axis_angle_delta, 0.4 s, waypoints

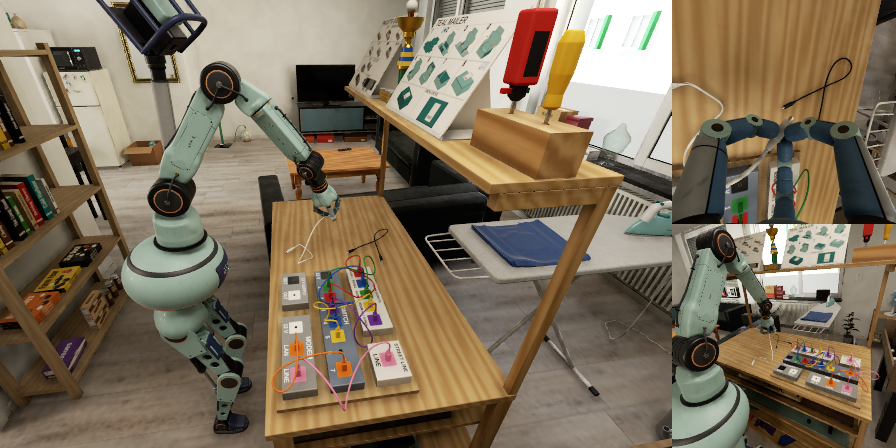R 510 80 999, 32 25 -91, 89 -42 20, 8, tips 0 -14 133, 7 5 132, -10 7 133. Base. Camera 358 -978 1580, 13 86 -50, 99 -15 0

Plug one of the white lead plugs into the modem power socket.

position: -0.9 -0.3 5.9; rotation: -0.29 0.44 -0.85 10.5; gripper: 0.0; thumb: 0.0 0.5 -0.3; index: -0.1 0.0 0.0; middle: 0.5 -0.7 -0.5
base: 0.0 0.0 0.0
